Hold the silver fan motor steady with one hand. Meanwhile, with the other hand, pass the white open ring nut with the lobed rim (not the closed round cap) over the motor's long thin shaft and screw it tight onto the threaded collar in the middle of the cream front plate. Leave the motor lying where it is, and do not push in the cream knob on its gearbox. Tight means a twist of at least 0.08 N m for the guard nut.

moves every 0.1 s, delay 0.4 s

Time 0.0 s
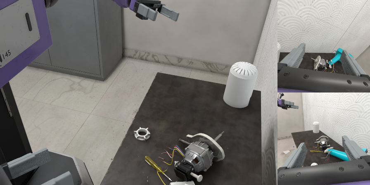C538 R465606332578507562561473426094e345610330 L524590466562507422426472438094e436597573

hold
R506504505498501502500 L499506496501500500500
R516510514496502505500 L498515489503499500496
R529517524492504509500 L497529480505499500500
R538521531490505512500 L496540473507498500500
R534519527490505511500 L496537475506498501500e518516489
R521512517 L497523483504499500500e514500495
Le510481502
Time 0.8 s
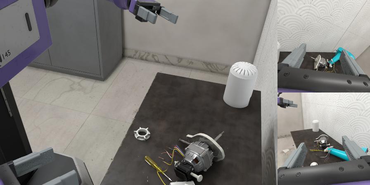C538 R468607334579511560561473426094e345610329 L524593464563509423427474437090e437597572

Le508471504
Le507470504
Le506473503
Le505474503
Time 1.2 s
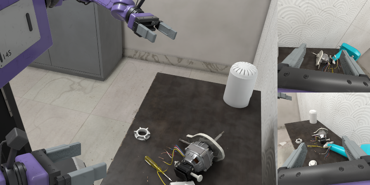C538 R478613343579526555561472425094e351601323 L523604457564513425428477434090e443602569

L500500500500500501497e506476500
R504502504499500501500 L500506499502499501500e511466498
R511506510497501504500 L498514492503499500500e521456492
R518510515495502506500 L497522485504499500500e529455485
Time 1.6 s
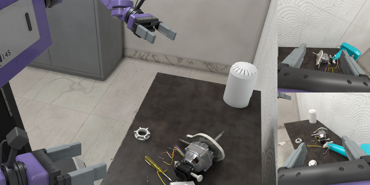C538 R478613343580526555560472425094e351601323 L523604457564513424428478435090e445593571

R522512518494503507500 L495525479504500500500e534462479
R525514520493503508497 L494530476505499500497e538468474
R532518526491505510500 L491539473507498500500e546471462
R539523531488506513497 L486549469508498501497e552476451
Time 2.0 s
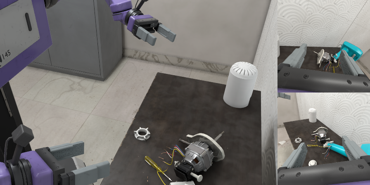C538 R480614344579529554561472426094e352599322 L523607456565516426429480433087e448582570

R545528536487506514500 L482555466509498501500
R547529538486506515500 L479557466510498501497
R547527539487506515500 L475557467510498500500
R545526539486507515500 L472556469510497500497
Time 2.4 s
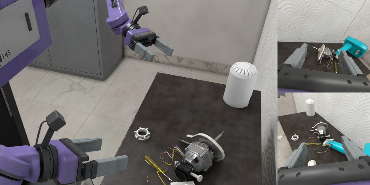C538 R489619352578541548560472425090e362583316 L521618448566520428430484431081e461570561

R545525538486507514500 L470556470510497500500
R545525538486507514497 L472554472510498501500
R545525538486506514500e574482590 L478553475508498501500
R545525538486506515500 L485548480506499501500
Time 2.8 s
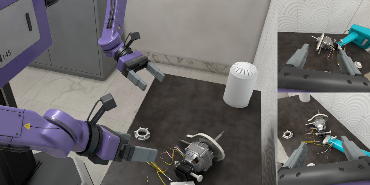C538 R505629364571561535561471426090e393554322 L514637436567529432431491428075e479567541

R545525538486507515500 L494540487
R543525536487507514500 L500529493502500500500
R540526533489506511500 L502516497
R533527526492504508500 L501507499
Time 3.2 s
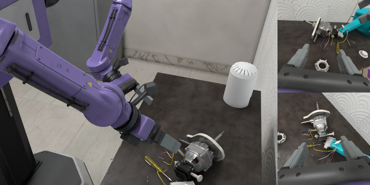C538 R520638377562576519560470426087e423538350 L505655426569536437433498425075e489576519

R524526516e522537519
R515521507498501502500
R508513501
hold
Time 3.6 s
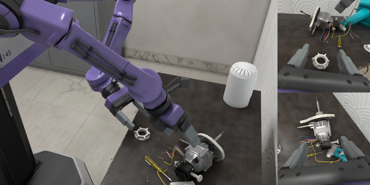C538 R534646388549587503560469426087e440546372 L505665424570537438434500425075e490584511

hold
hold
hold
R504506500 L503509498501500502500
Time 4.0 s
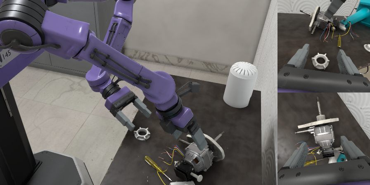C538 R540653391547588500560469427087e446556377 L505665423569537438434500425075e490584511

R507513500 L506517496502501503500
R511521500501499499500 L508524495503501503500
R513524500 L507525496503501503500
R513523500 L504522498
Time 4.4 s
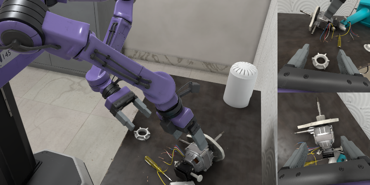C538 R540653391547588500560468427087e446557377 L505665424569537438434500425075e490584511

R511519500 L501517499
R509515500 L500510500
R507513500
R504509500
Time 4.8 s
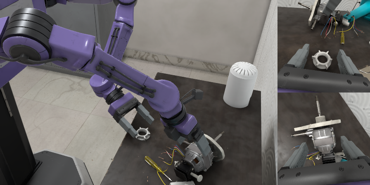C538 R543660391547588501560469427087e448564377 L507673422567542439433500426075e490587509

hold
hold
hold
R500500500500500500460 L500499500500500500460
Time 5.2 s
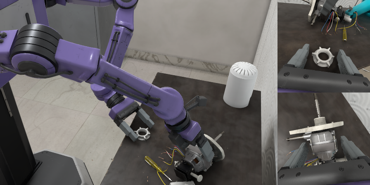C538 R547665391548588501560469427087e450572378 L507676422567542439433500426075e490590507

R500500500500500500460 L500500500500500500460
R500500500500500500460 L500500500500500500460
R500500500500500500490 L500500500500500500490
R500500500500500500490 L500500500500500500490
R500500500500500500490 L500500500500500500490
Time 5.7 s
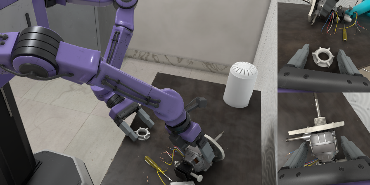C538 R547666391548588501560468427079e450573378 L507676422567542439433500426064e490590507

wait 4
L500489500
L501478500500499501500
L508468501498496504500
L515466501497493509500
L523472502496489514500
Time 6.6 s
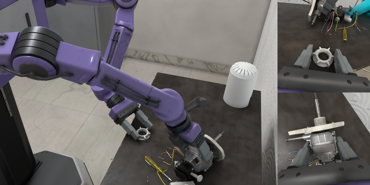C538 R547666391548588501560468427067e450574378 L507676422567542439433500426057e490590507

L528480503495487517500e498479512
L530487503495486518500
L531490503494486518500
L529491503494486518500
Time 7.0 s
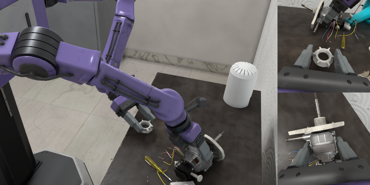C538 R547666391548588501560468427067e450574378 L509668422568544441436496423057e490583511

L530491503494486518500
L530492503494487519500
L531492503493487519500
L532491503492487518500
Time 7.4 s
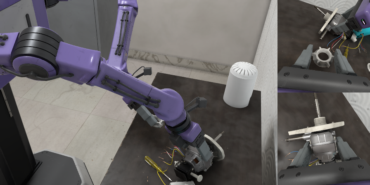C538 R547666391548588501560468427067e450574378 L519662423566555449451480415057e490577515

L532492503492487518500
L533492502491487518500
L534493501490488517500
L535493501488488517500
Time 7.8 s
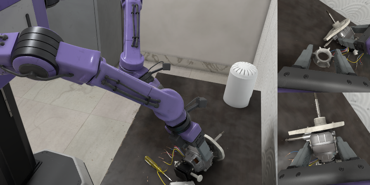C538 R547666391548588501560468427067e450574378 L531659424560566455474463411057e489575517

L537493501487488516500
L538493501486489516500
L539493501485489515500
L540494500484490514500
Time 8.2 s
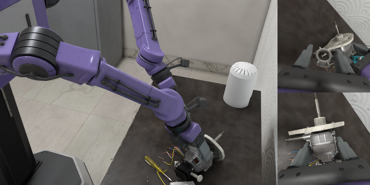C538 R547666391548588501560468427067e450574378 L542657425552573456496450413057e489573517

L541496498483490513500
L541501494482491510500
L540507490481493507500
L534515485483496501500
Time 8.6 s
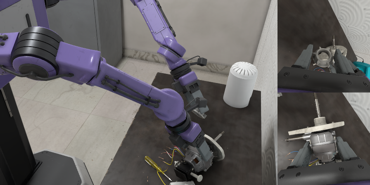C538 R547666391548588501560468427067e450574378 L555655425545574450517438423057e489574515

L527521482485499497500
L519523481488500494500
L513522484491500493500
L507515489494500495500
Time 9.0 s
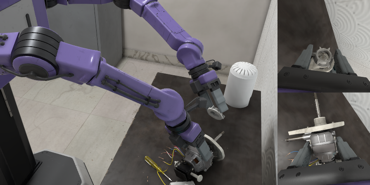C538 R547666391548588501560468427067e450573378 L569655423541568439532427440057e490586512

hold
L500502498
hold
hold
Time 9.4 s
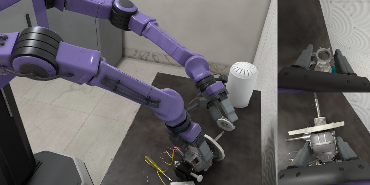C538 R547666391548588501560468427067e450573378 L576662417545557431527418450057e488603503

hold
L494501495
L489502490
L484504485
L482504484
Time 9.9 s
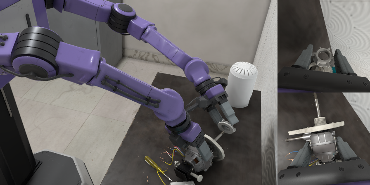C538 R547666391548588501560468427067e450574378 L576663416546555430526416452057e486606501

L481505483
L482504484
L483504485
L485503486
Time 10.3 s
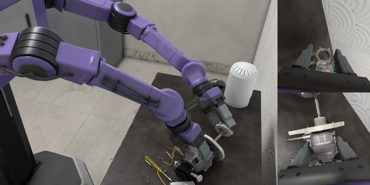C538 R547666391548588501560468427067e450574378 L573664413546555430526416452057e487606502

L489502490
hold
hold
hold
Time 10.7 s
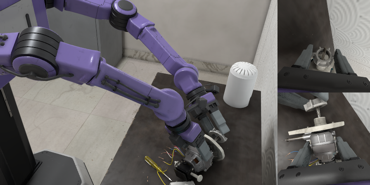C538 R547666391548588501560468427067e450574378 L567666408546555430526416452057e487603502

hold
L499500500
L497500499
L495500497
L495500496
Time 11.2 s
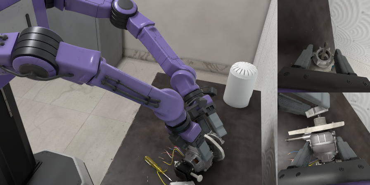C538 R547666391548588501560468427067e450574378 L565666406546555430526416452057e488601501

L496500496
L498501497
L500502497
L501502497
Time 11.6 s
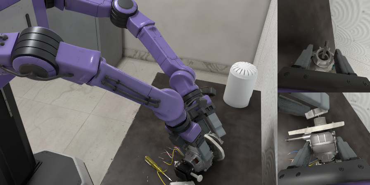C538 R547666391548588501560468427067e450574378 L564666406546555430526416452057e488600501

L500502494500501501500
L499502494499505502500
L498501495498508504500
L498502498496510506500
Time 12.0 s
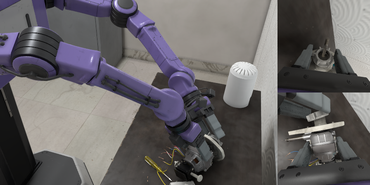C538 R547666391548588501560468427067e450574378 L563666404546555430526416452057e488599500

L497501498496510506500
L496502497496510506500
L496500496497508504500
hold
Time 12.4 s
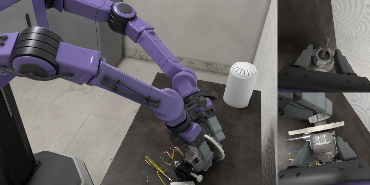C538 R547666391548588501560468427067e450574378 L563667402540556427526417451057e487605499

L498500498
hold
L498500499
hold
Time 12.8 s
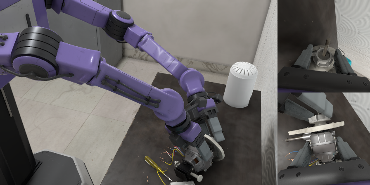C538 R547666391548588501561468427067e450574378 L562668402528554421526416452057e484611495

L498500499499501499500
L498499498495502495500
L498499498491503491500
L499498498487504488500
L499498499487504487513
L499499499490503491500
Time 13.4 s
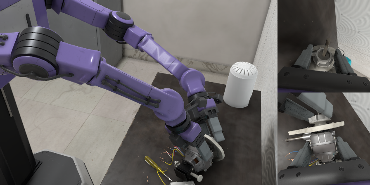C538 R547666391548588501561468427067e450574378 L562668402528553420525416452057e484611494

hold
hold
L501500500501499499500
L501499501504495501500
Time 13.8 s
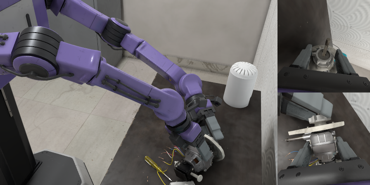C538 R547666391548588501560468427067e450573378 L562667401531538413512407464070e481618495

L500498501508490502500
L499498501511487503500
L497498500511486503500
L496500499510488503500
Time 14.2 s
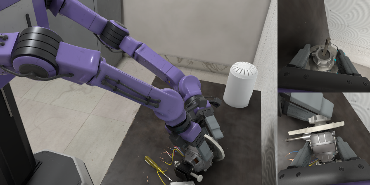C538 R547666391548588501560468427067e450574378 L562667401532535412510406466070e479620494

L497500501507490502500
L494503498506493503500
L493505497505494503500e508445467
L499502502507493502500e502441455
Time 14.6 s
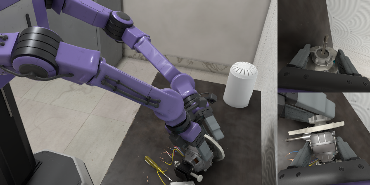C538 R547666391548588501560468427067e450574378 L561666401542546422518411457070e483614501

Re500499501 L504499508509491501500e494439446
L506496508511489501493e487449445
L506493505e487465461
L506493499e491484477
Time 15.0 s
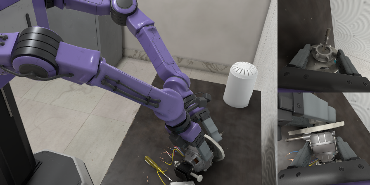C538 R547666391548588501560468427067e450574378 L559667400548552429524415454070e489596496

L508499493502498501500e497506490
Re500500500 L510506489e499522497
L513510486e500535502
L512512489
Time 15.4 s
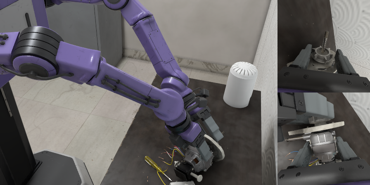C538 R547666391548588501560468427067e450574378 L561665402554558439529419449063e486578480

L506514497
L499514504
L492507510
L487500512
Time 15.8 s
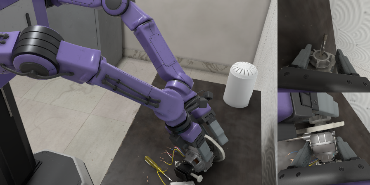C538 R547666391548588501559468426067e450573378 L564668399554560441530421447065e486583478

L485496514
R500500500 L486493512
L493488504
L499488497
